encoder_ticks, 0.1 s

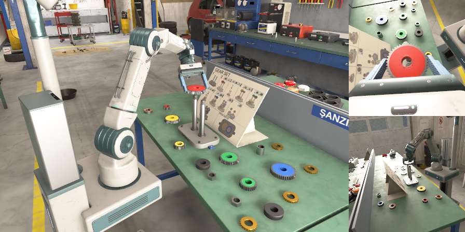R joints -18 29 7 81 -35 103 -44, 524 63 242, -23 -66 -71, -94 33 0, 98. Torso joints 468. Base. Camera -276 -767 644, 56 70 -43, 77 -63 -2
1846,2373,2123,2973,1655,3217,1548,98,468,0,0,2048

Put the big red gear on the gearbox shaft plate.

1843,2373,2124,2977,1654,3217,1552,86,468,0,0,2048
